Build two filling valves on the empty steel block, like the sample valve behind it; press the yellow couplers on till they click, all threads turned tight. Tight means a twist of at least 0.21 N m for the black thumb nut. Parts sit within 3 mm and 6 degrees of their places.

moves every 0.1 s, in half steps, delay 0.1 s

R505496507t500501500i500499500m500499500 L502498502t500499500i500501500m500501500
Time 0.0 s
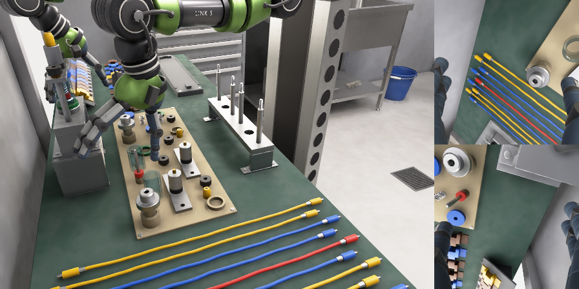C532 R408579448500600500424500435126t500425646i512574647m488574647e450492497 L456578371464588469567548557126t500575645i512426647m488426647e530521435

R503500505498498502500t500509500i500491500m500491500 L502496500500502500500t500491500i500509500m500509500
R500506500493496505500t500512500i500488500m500488500 L502496498498506502500t500488500i500512500m500512500
R492514498486490509500t500511500i500489500m500489500 L503492494495512503500t500489500i500511500m500511500
R486520499481486515500t500510499i500490499m500490499 L506490491491520502500t500489500i500511500m500511500
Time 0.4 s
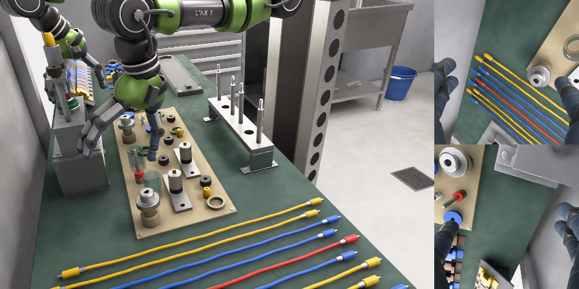C532 R408580447499600498425498434112t500435646i512563647m488563647e450493497 L456578371463588469568548556112t500565646i512436647m488436647e530520435

R480520508476480520500t500511500i500489500m500489500 L507486487489528502500t500489500i500511500m500511500
R478514518473476521500t500511500i500489500m500489500 L509484487487534504500t500489500i500511500m500511500
R478504528473470523500t500512500i500488500m500488500 L511482488485540503500t500489500i500511500m500511500
R479492537473468521500t500511500i500489500m500489500 L512482490484542501500t500489500i500511500m500511500
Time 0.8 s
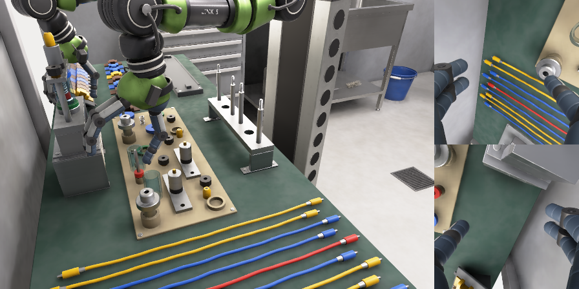C532 R404583448489598482436479426087t500448646i512551647m488551647e456510506 L456576368456585471575553540087t500553646i512449647m488449647e532522436

R485482544477466522500t500511500i500489500m500489500 L511482494484542499500t500489500i500511500m500511500
R491474547480464520500t500511500i500488500m500488500 L513484498484542497500t500489500i500511500m500511500
R497468544484462521500t500512500i500488500m500488500 L512484502487542495500t500489500i500512500m500512500
R502464543486462522500t500512500i500488500m500488500 L515488507487544493500t500488500i500512500m500512500
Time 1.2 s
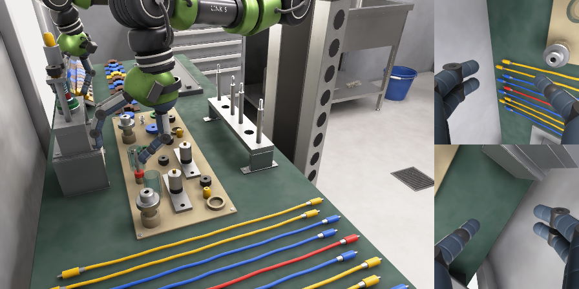C532 R401580455483592465456461419059t500461646i512537647m488537647e464524519 L458573367449583475583555513061t500539646i512462647m488462647e535525437

R508462540490460520500t500512500i500489500m500489500 L514488511487544493500t500488500i500512500m500512500
R513460537492460521500t500514497i500489498m500489498 L515490515485542493500t500493498i500505499m500505499
R518458534494460519500t500504500i500496500m500496500 L517490518487542491500t500477492i500518495m500518495
R520456531496458520500t500512497i500490498m500490498 L518492522488542489500t500492498i500506499m500506499
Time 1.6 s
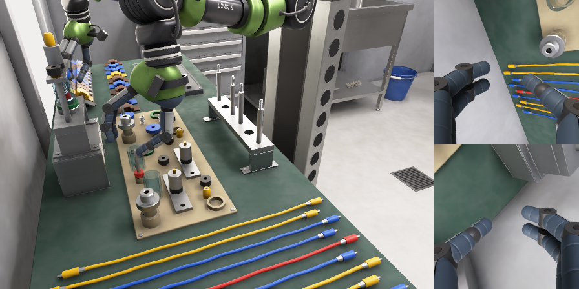C532 R402573462481587455483452414031t500476645i512524646m488524646e471532528 L460571369447583483585551486036t500527645i512473646m488473646e538527439

R524456525498458520500t500498501i500500501m500500501 L518494522488542489500t500480493i500517495m500517495
R528458522498458520500 L520496524488542489500t500509504i500495502m500495502
R531460516500458518500i500504501m500504501 L521496527490542488500
R534460515502458519500 L523496529490542488500
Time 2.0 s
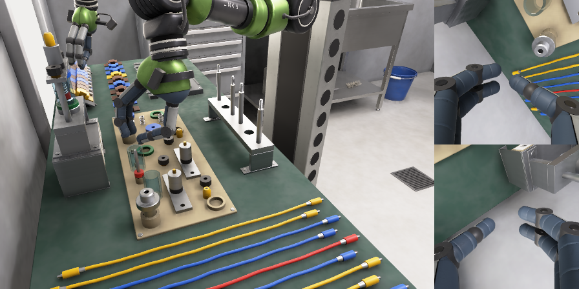C532 R406566466484584448512450414029t500477645i512523647m488523647e477537534 L464570373449586491581543460015t500516643i512483644m488483644e540530442

R535460511502458519500 L522496531490544488500i500495501m500495501
R535462509504458519500t500499500 L524498531491544486500
R536466505505458517500 L524498531491542486500t500501500
R536468503507458518500 L526498532491542486500
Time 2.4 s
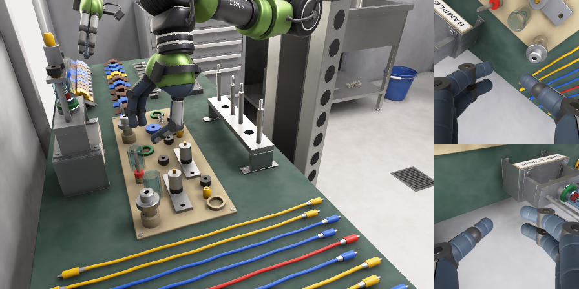C532 R412559468488583446540454420032t500475645i512524647m488524647e482539538 L468570378455589499570534437031t500525645i512476646m488476646e543533446

R539470499507458518500 L528500534493542486500
R539470498507458518500 L528500534493542486500
R539474498507460518500 L530502534493542486500
R540476496509458518500 L530500534493542486500
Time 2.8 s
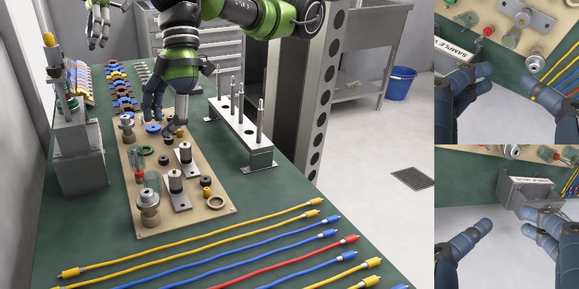C532 R420553467493585448566465434033t500475645i512524647m488524647e487541540 L473570385465594505551524418032t500525645i512476646m488476646e548536451

R538478493509458518500 L532500533493544486500
R538482491511458516500 L532500533493544486500
R538486491511460516500 L534502533494544487500
R538488491511460516500 L535500531494542487500
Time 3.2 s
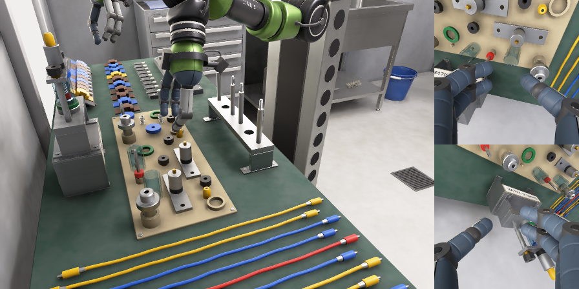C532 R426550466497587451583475449033t500475645i512524647m488524647e489542541 L478571390474596509532517407032t500525645i512476646m488476646e551538454

R536490491511458516500 L535500529494542489500
R536494491511458516500 L535500529492542488500
R536498491513458515500 L535500527492544488500
R536502491513460515500 L535500527492544488500
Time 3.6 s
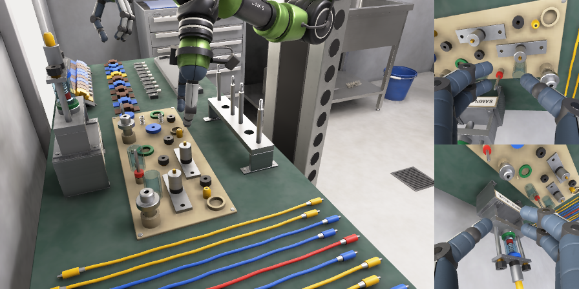C532 R433549464500591458596489474033t500475645i512524647m488524647e493542542 L485571396486598510504511401032t500525645i512476646m488476646e557541460

R534506490515460515500 L536498523494544491500
R534512492516460513500 L536498523494544491500
R532518494518460514500 L537498521491544492500
R529524496520460512500 L537496519491544494500
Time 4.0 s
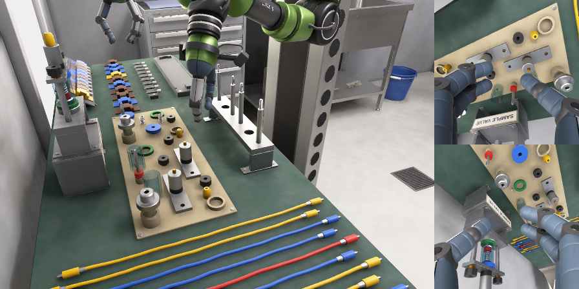C532 R438550463501594466600498495033t500475645i512524647m488524647e495543543 L491571400494599509480508402032t500525645i512476646m488476646e561542463

R526530501520460510500 L535494517491544494500
R524534505522462511500 L533494517491542496500
R520544510523462509500 L528494514491538496500
R520552514525464507500 L524494511492530498500
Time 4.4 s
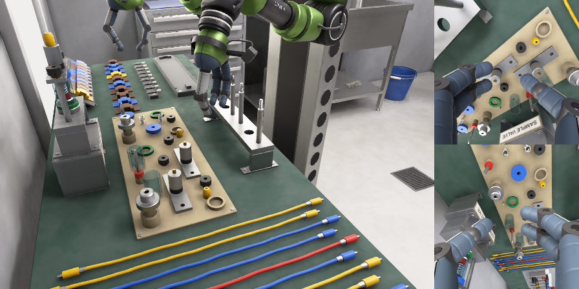C532 R443557463500598481597504523033t500475645i512524647m488524647e497543544 L498570403499600503452503412032t500525645i512476646m488476646e569544469

R514554521526466505500 L517494507494522499500
R509552524524472503500 L511496504496514499500
R506544522520478502500 L506498503498508500500
R505532517514486501500 L504498503
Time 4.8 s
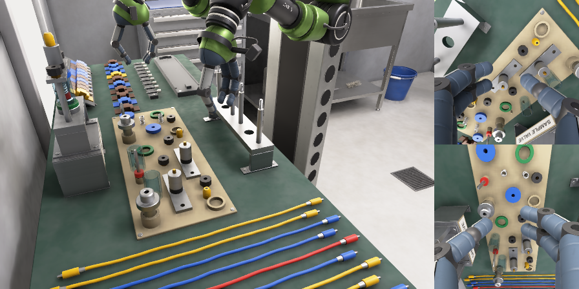C532 R445566467500600495592502540033t500475645i512524647m488524647e499544546 L500570403500600501443501418032t500525645i512476646m488476646e571545470

R504518513508492500500
hold
R501502504
hold
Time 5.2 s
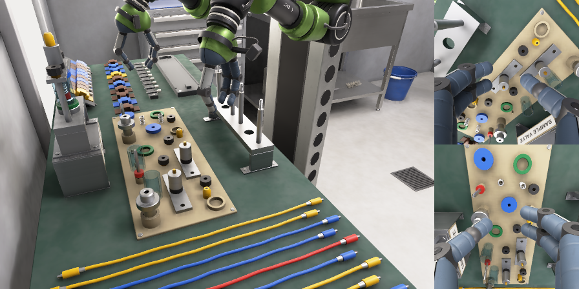C532 R445569469500600500590500544033t500475645i512524647m488524647e499544547 L500570404500600501443500418032t500525645i512476646m488476646e571545471

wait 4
R502498502 L502498502
hold
hold
R502498502
L502498502 B501503497
B503512490
B506524481
B509536472
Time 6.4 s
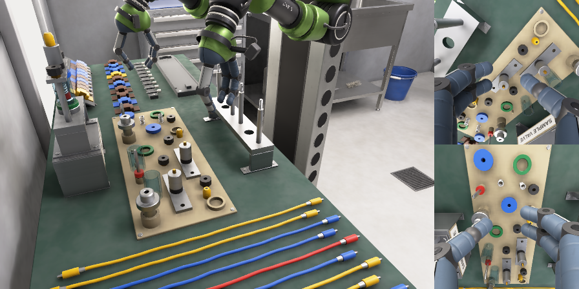C532 R445569469500600500590500543033t500475645i512524647m488524647e500544547 L499569403500600500442500419032t500525645i512476646m488476646e571545469

B512546464
B515554457
B517558453
B517560452
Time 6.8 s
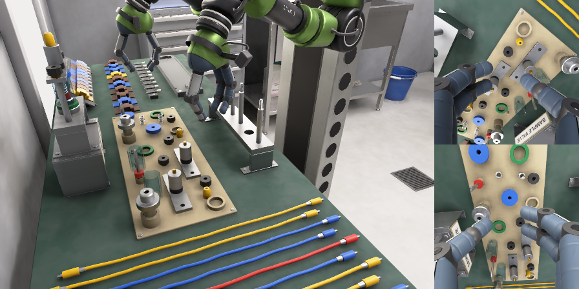C532 R448569462500600500595500532033t500475645i512524647m488524647e513544530 L494569390500600501433500426032t500525645i512476646m488476646e573545444

B517559452
B516556454
B514551458
B512543465
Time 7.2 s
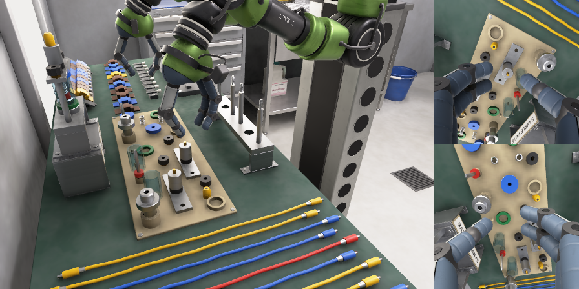C532 R449569455500600500598500520033t500475645i512524647m488524647e521544517 L486569378500600501424501435032t500525645i512476646m488476646e571545425

B509533473
B506522482
B502511491
L502496509
